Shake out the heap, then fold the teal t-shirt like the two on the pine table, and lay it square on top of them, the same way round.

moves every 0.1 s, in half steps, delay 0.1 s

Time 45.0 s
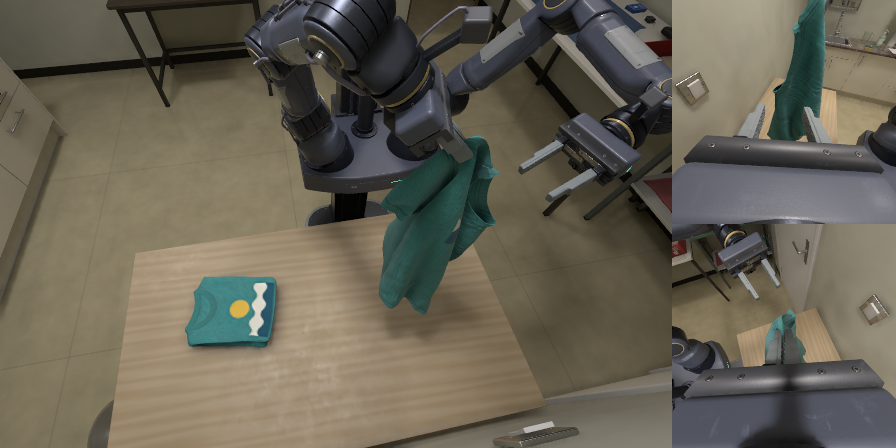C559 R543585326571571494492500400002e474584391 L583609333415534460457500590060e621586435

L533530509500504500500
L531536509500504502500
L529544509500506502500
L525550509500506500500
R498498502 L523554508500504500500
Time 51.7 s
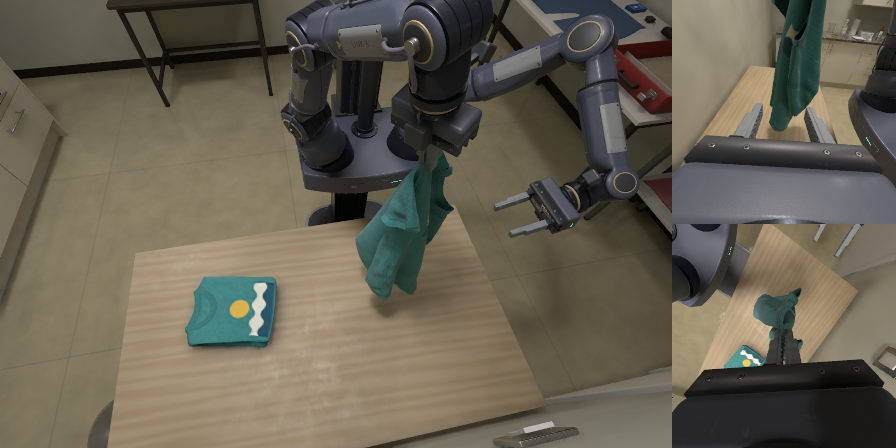C559 R537605339515599506575493434002e491582395 L591656345406527479478500598060e636602425

R493514511493480513500 L493516507500502500500
R491512511493482513500 L493516507500504500500
R491512509495482514500 L495514508
R491510507495484512500 L495512508500502500500
R493506505495488508500 L495510508
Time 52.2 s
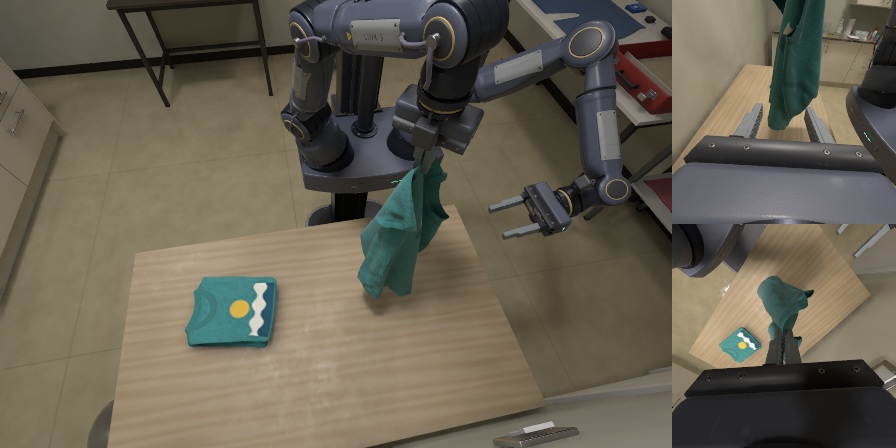C559 R535609341502600502586499448002e492581399 L591661346405527481480500598060e637604424

R495504506498492504500 L495506506498502500500
R495502506498496502500
hold
R498498502500500500500
R498498502
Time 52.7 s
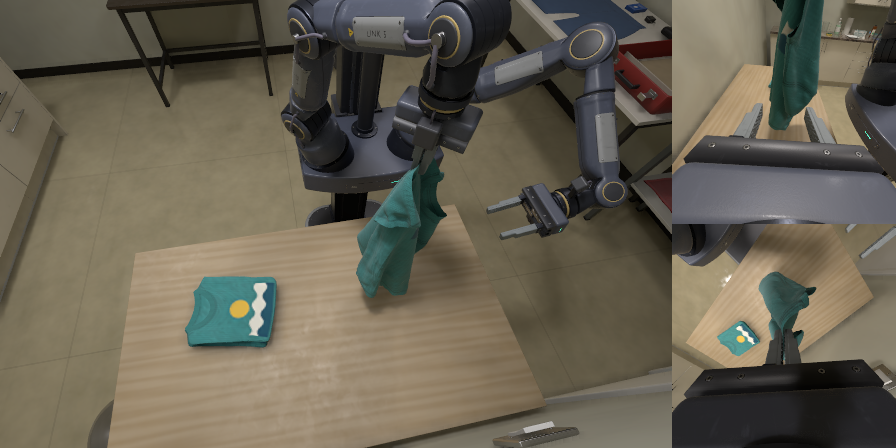C559 R535610341500600500587500451002e491580400 L590662347405526482481501598060e638604424

hold
hold
hold
R496498502
R494498501
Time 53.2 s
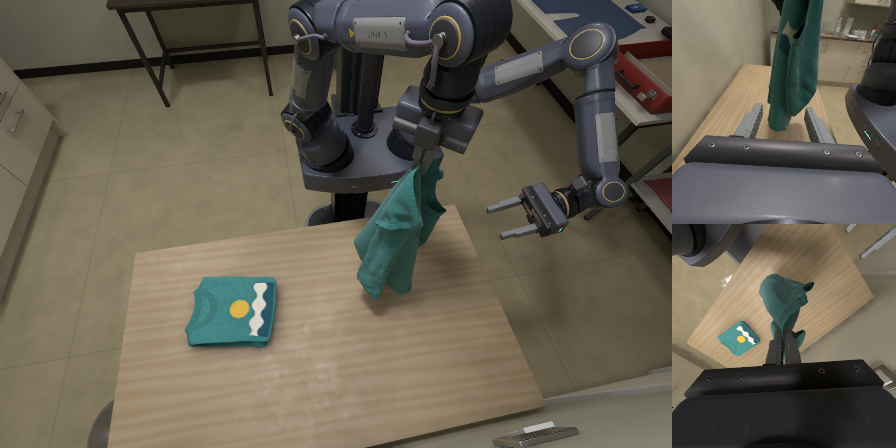C559 R535610341500600500587501451002e492580400 L590662347405526482481501598060e638604424

hold
hold
hold
hold
hold
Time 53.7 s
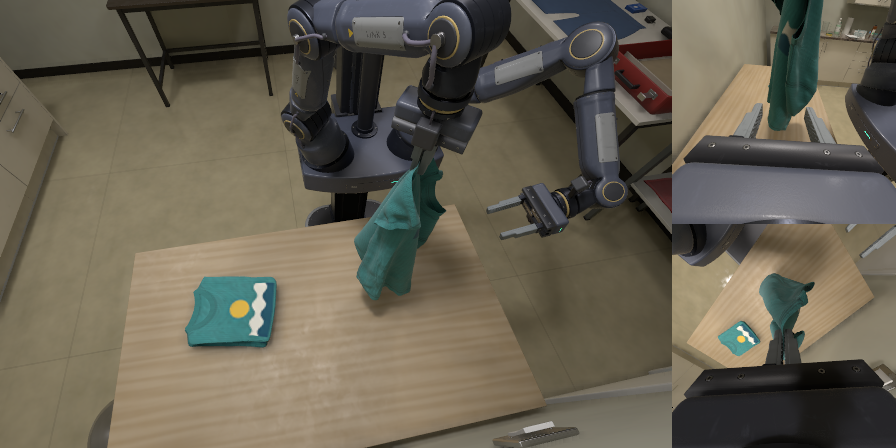C559 R535610341500600500587501451002e491580400 L590662347405526482481501598060e638604424

hold
hold
hold
hold
hold
hold
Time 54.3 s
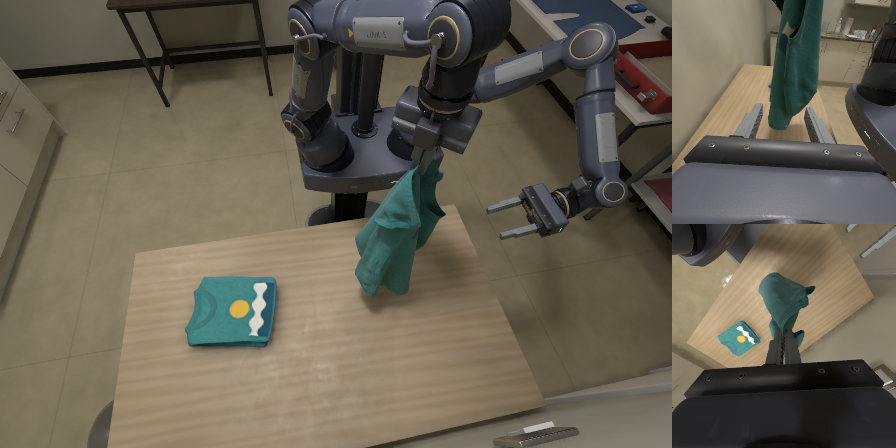C559 R535610341500600500587501451002e491580400 L590662347405526482481501598060e638604424

hold
hold
hold
hold
hold
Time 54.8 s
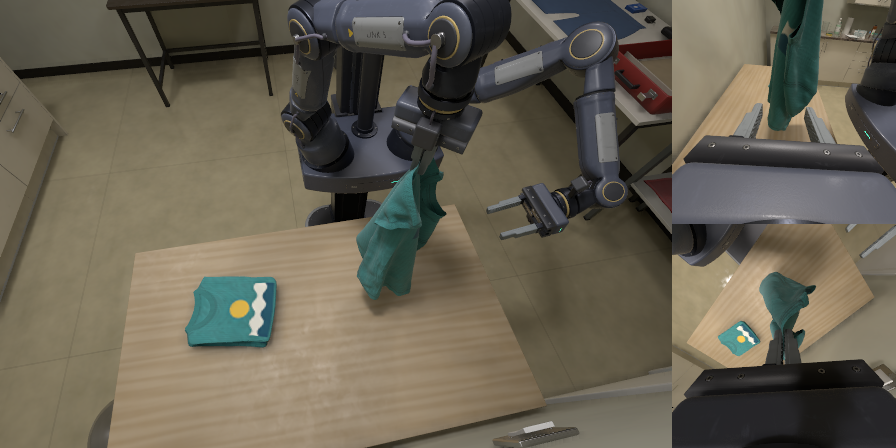C559 R535610341500600500587501451002e491580400 L590662347405526482481501598060e638604424

hold
hold
hold
hold
hold
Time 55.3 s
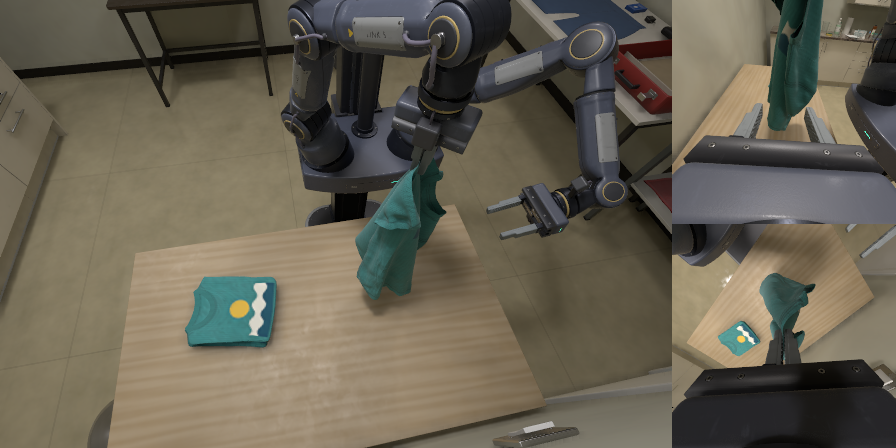C559 R535610341500600500587501451002e491580400 L590662347405526482481501598060e638604424

hold
hold
hold
L490500499500504502495
L482504496500506502500
L475508493502510502500
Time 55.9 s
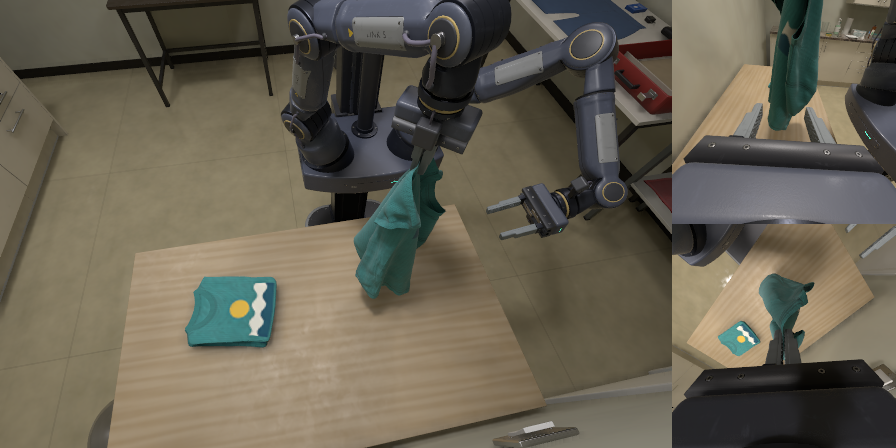C559 R535610341500600500587500451002e491580400 L590662347405526483482501598060e638605423

L467510491502516502500
L459512488500520504500
L455514487500520504500
L453514487500520504500
L451514487500522504500
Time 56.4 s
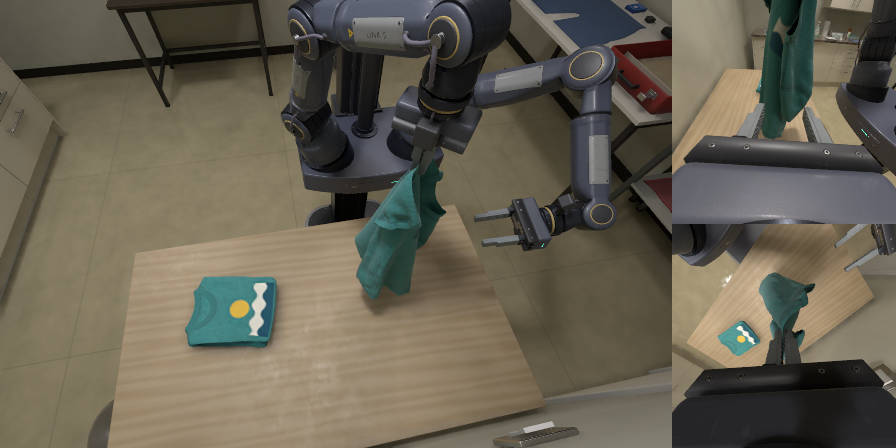C559 R535610341500600500587501451002e491580400 L581665343403523498497500600055e638612413

L453514487502522504500
L455514487502520504500
L459512488500518504500
L465510490500516504500
L473508493500512504500
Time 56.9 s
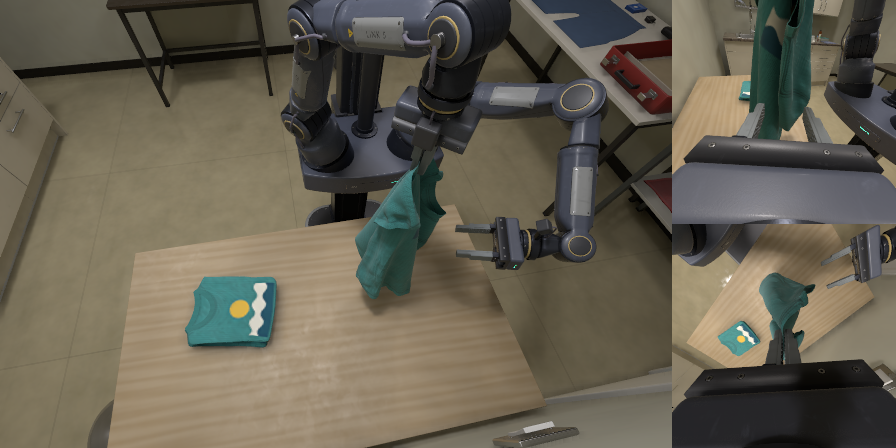C559 R534610341500600500587500451002e491580400 L568670339404518519519500598055e632624396

L482506494500508502500
L490502499
hold
hold
hold
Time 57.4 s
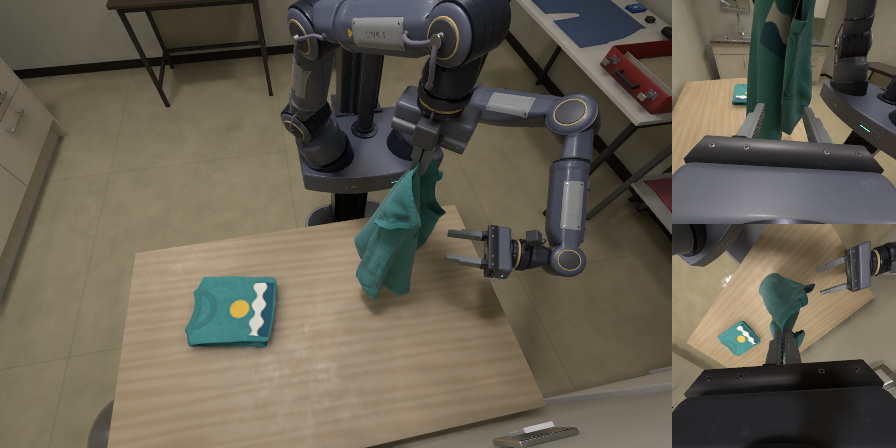C559 R534610341500600500587500451002e491580400 L565671338404517524524500597055e631626394

L492498501500504500495
L486498503500510500500
L478498502500516500500
L473498505500518500500
L467500509498524500500
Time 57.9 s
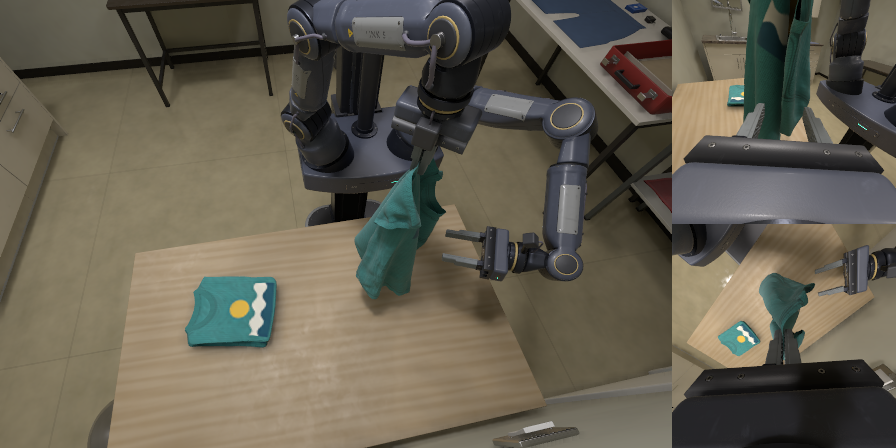C559 R534610341500600500587501451002e491580400 L561671338407517532533500595050e627629389

L465500511498526500500
L461500512500520500500
L460502514500512498500
L464504516500506500500
L468506519
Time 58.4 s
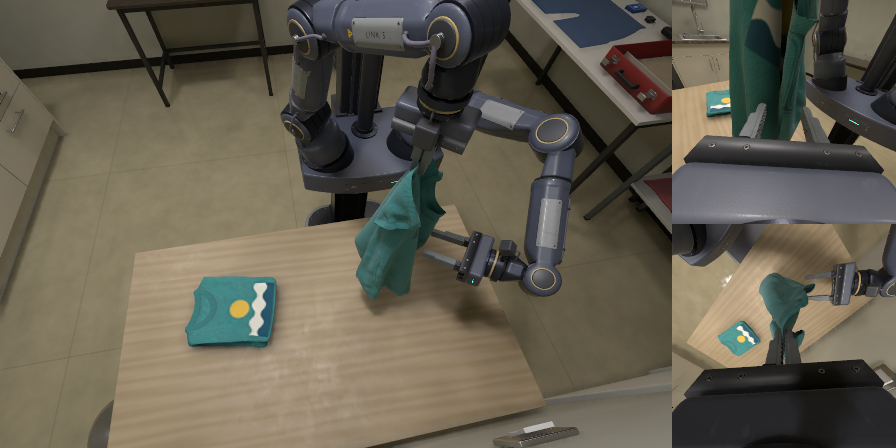C559 R534610341500600500587500451002e491580400 L553671340414518547548500588050e620631383

L476504518
L484502515
L491500509
hold
hold
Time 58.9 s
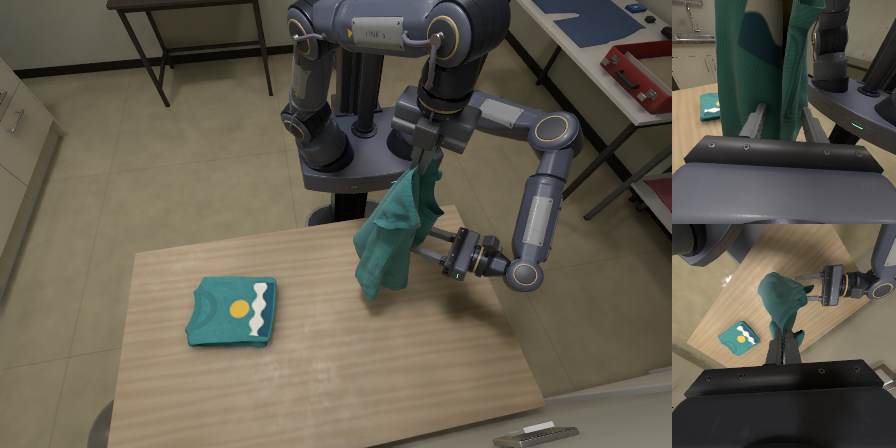C559 R534610341500600500587500451002e491580400 L547673344414517548549500587050e620630383

hold
hold
hold
hold
hold
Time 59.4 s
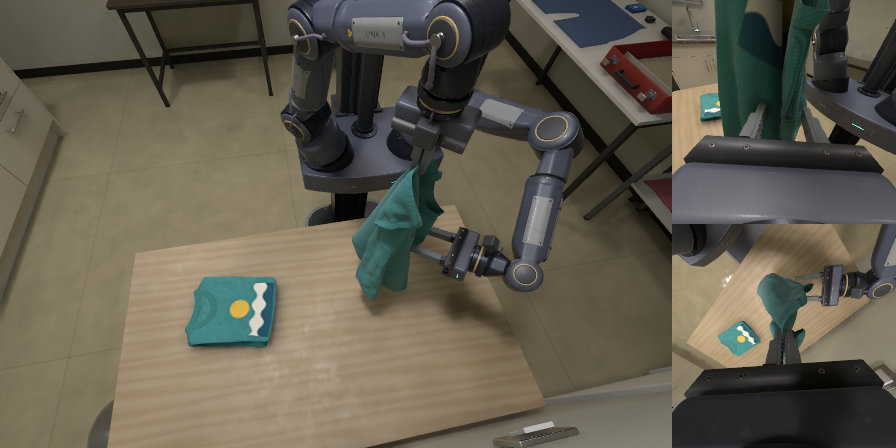C559 R534610341500600500587500451002e491580400 L547673344414517548549500587050e620630383

hold
hold
L500498502500500500460
L500498502500500500460
L498500502500500498460
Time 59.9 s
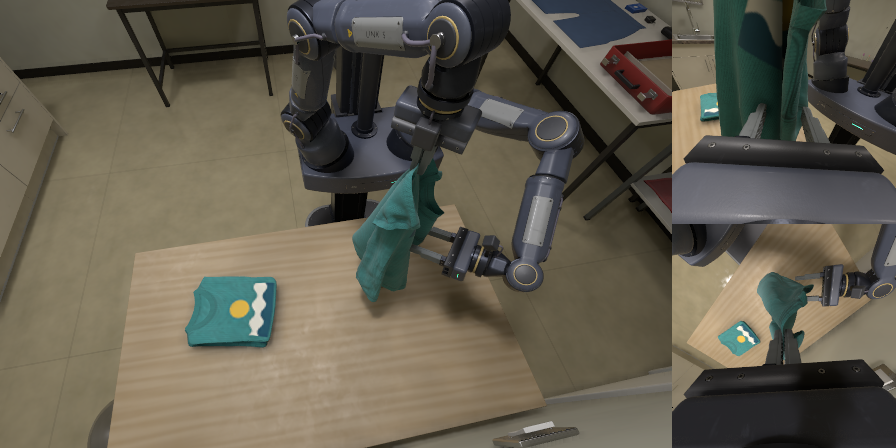C559 R534610341500600500587500451002e491580400 L547673344414517548549500587050e620630384

hold
hold
L500498502498500500462
hold
hold
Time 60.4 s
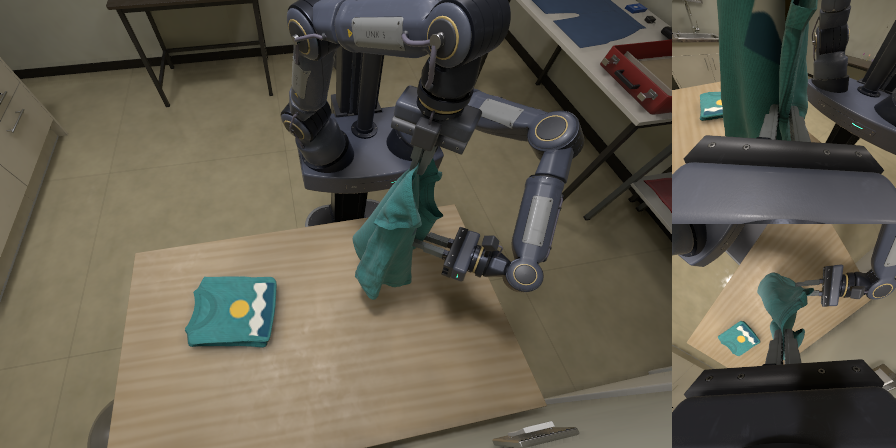C559 R534610341500600500587500451002e491580400 L547673344414518548549500587010e620630384

hold
hold
hold
hold
hold
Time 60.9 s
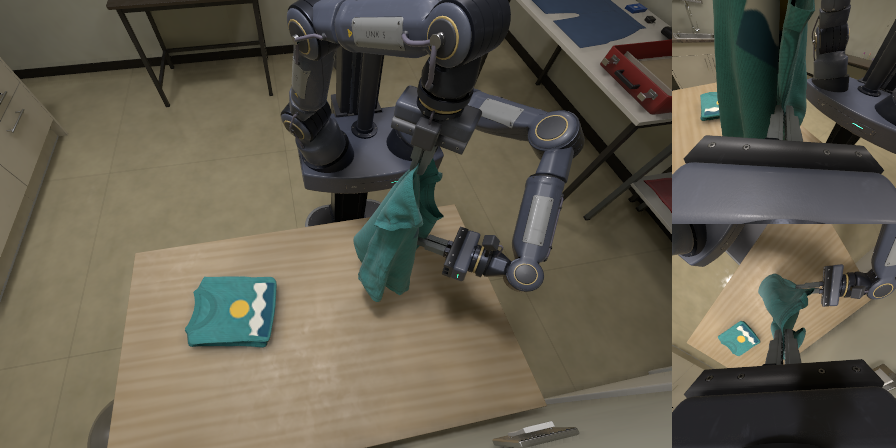C559 R534610341500600500587500451002e491580400 L547673344414518548549500587003e620630384

hold
hold
hold
hold
hold
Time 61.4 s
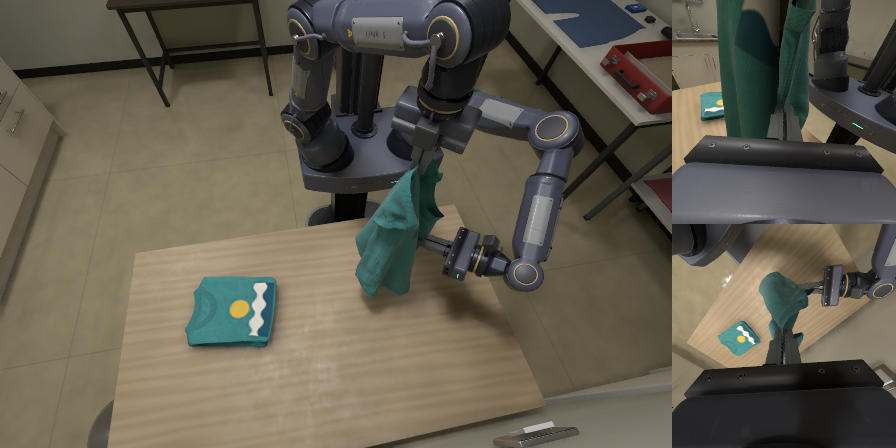C559 R534610341500600500587500451002e491580400 L547673344414518548549500587003e620630384

hold
hold
hold
hold
hold
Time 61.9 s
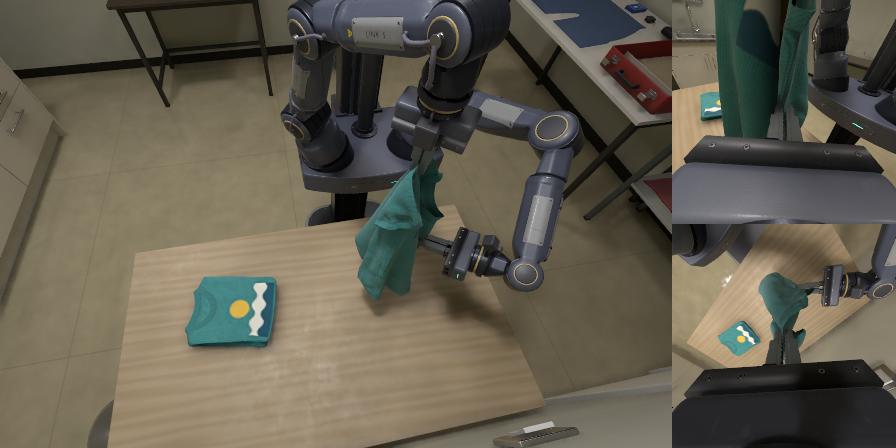C559 R534610341500600500587500451002e491580400 L547673344414518548549500587003e620630384

hold
hold
hold
hold
hold
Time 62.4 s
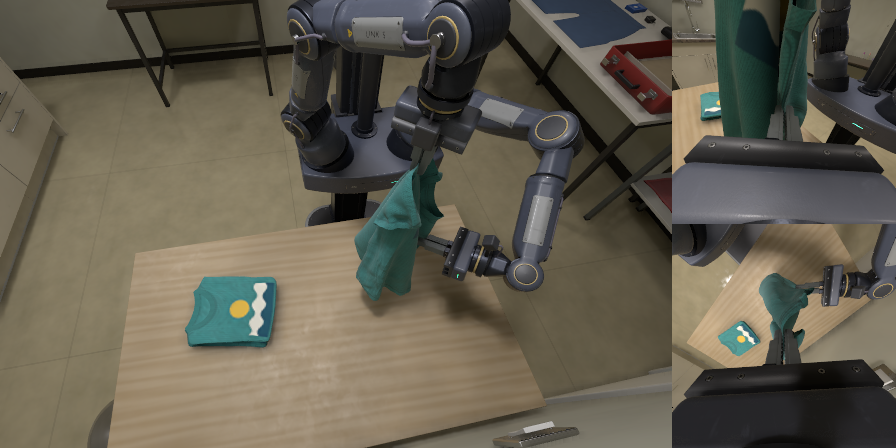C559 R534610341500600500587500451002e491580400 L547673344414518548549500587003e620630384

hold
hold
hold
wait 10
R496500502500502500500 L504494502500498498500
R492500501500506500500 L512488501499494494500
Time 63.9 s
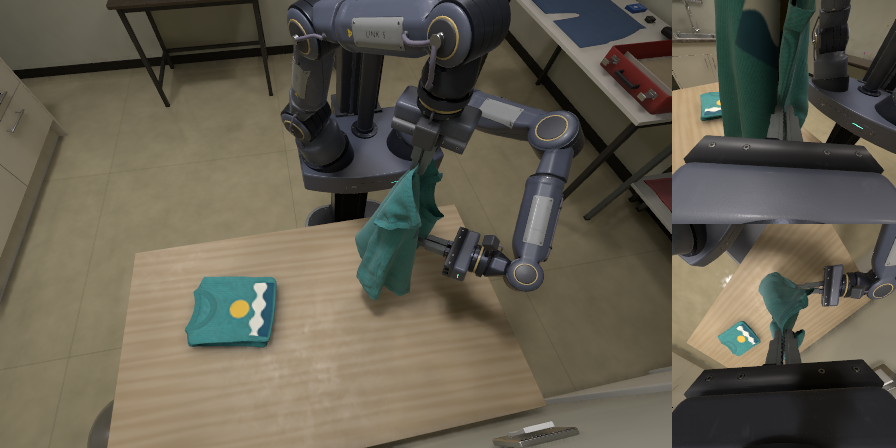C559 R534610341500600500587500451002e491580400 L547673344414518548549500587003e620630384

R486500499500512498500 L522482500495490489500
R482502496502516498500 L528478501493488485500
R480502496502518498500 L532472499494486481500
R478502496502522498500 L536468498494482479500
R478502496502524496500 L536466500494482479500
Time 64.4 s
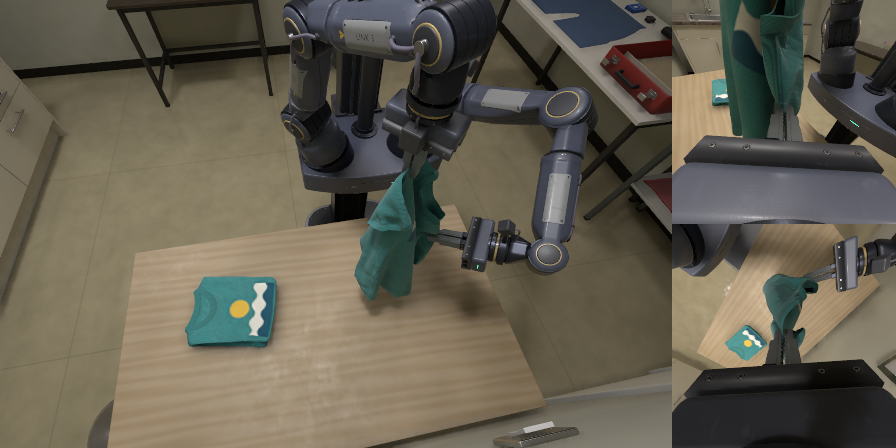C559 R531610340501600502580500440002e489580400 L555667343413531537539498592003e623620391

R479504494502522496500 L534464499492482479500
R479504494502522498500 L528464499492482479500e492444543
R479504494502524498500 L524464498492482479500
R480502496502522498500 L518464498494482479500
R482502496502520498500 L512464499494484477500
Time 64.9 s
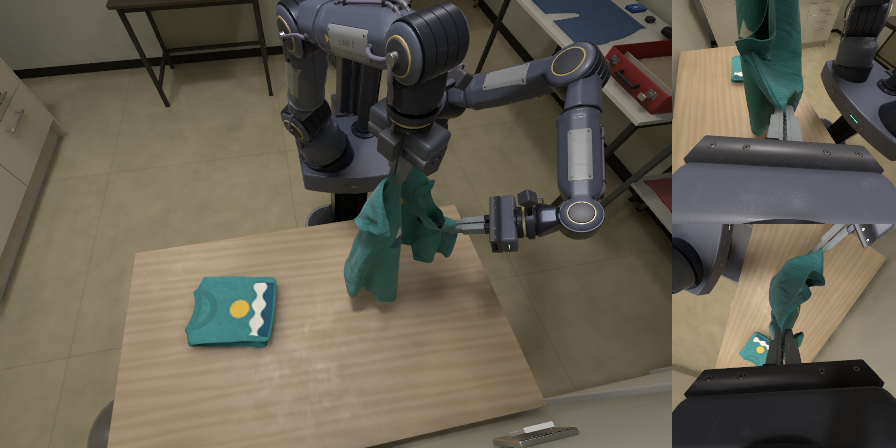C559 R525612338505600504563500422002e486580400 L564657342416552518520499598003e622602406

R482504496502520496500 L508462499494486475500
R480504496500516496500 L506462501499488474500
R480504496500514498500 L504462500501490474500
R482504496500514498500 L504460500501490474500
R484502496500514498500 L506460501501488474500
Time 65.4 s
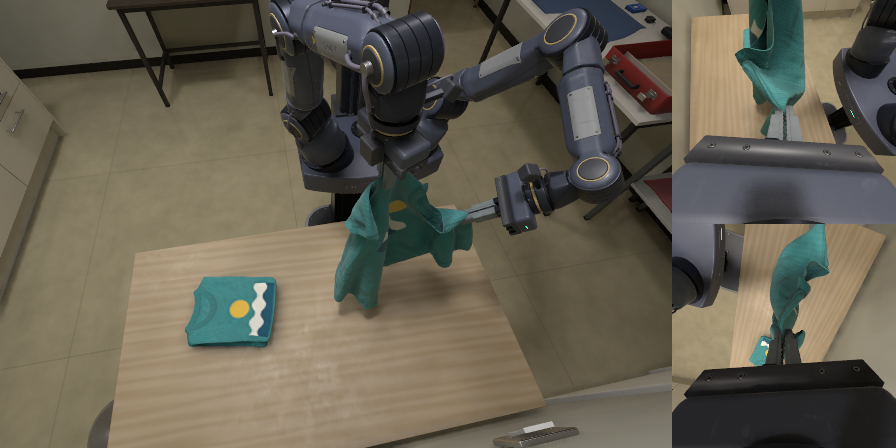C559 R520613336508600504550499414002e483579401 L566646341430571508509497600003e616592414

R484502496500514498500 L506460503501488474500
R484504496502514498500 L506460503501490474500
R484504496502514498500 L506460503501490472500
R484504496500514498500 L506458503499490472500
R484504496500514498500 L504458504499490474500
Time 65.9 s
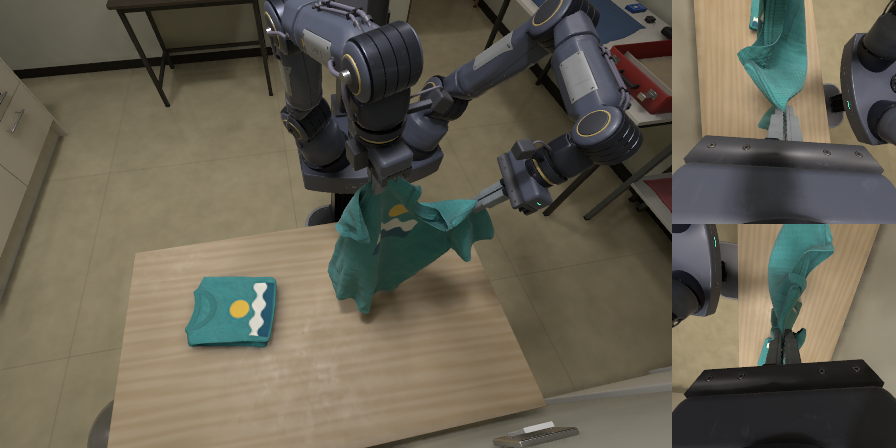C559 R517615334510599504540500408002e481579401 L568637341448585503498496600003e610587418

R486504497500514498500 L506456505501488474500
R486504497500516498500 L506456505501488474500
R486504499500516498500 L505456507501490474500
R486504499500514498500 L505456507501490474500
R488504499500512498500 L503458506500490476500
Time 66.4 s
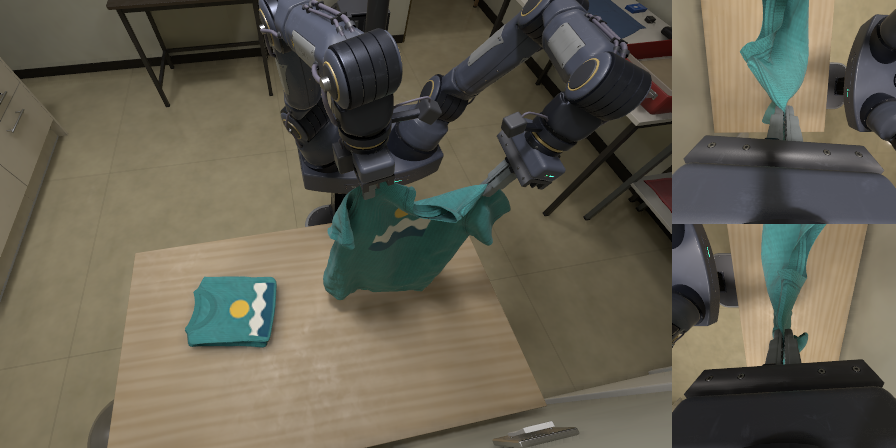C559 R512616333512599503525500403002e478579402 L570624342473596498486498599003e602583419

R490504499500510498500 L503464506500492480500
R494502499500508498500 L503472506500494484500
R496500500500506500500 L501482506501496490500
R498500502 L500490504501498494500
hold
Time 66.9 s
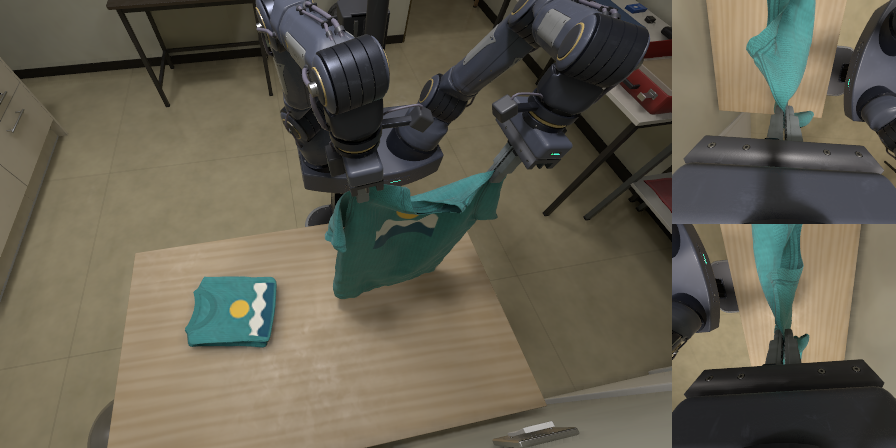C559 R511617332513599502519500402002e477579402 L570617343485599498481500598003e598583417

hold
hold
hold
hold
R502498502 L502500502
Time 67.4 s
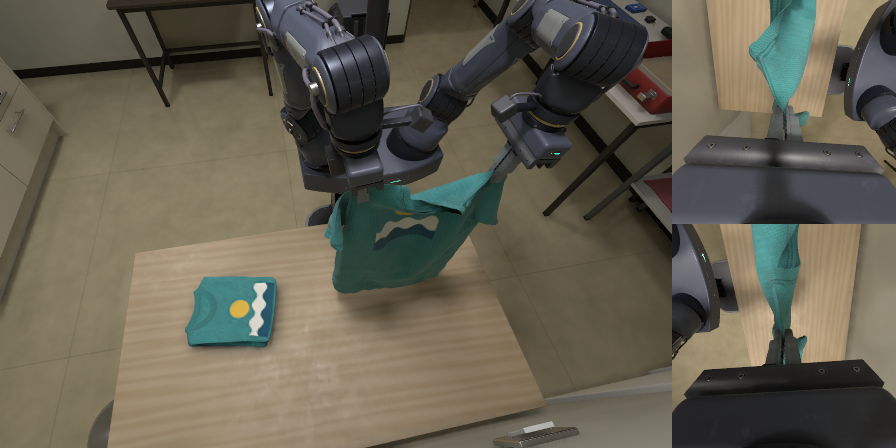C559 R511617332513599502519500402002e477579402 L570617343486599498481500598003e598583417

hold
hold
L500498504
hold
hold
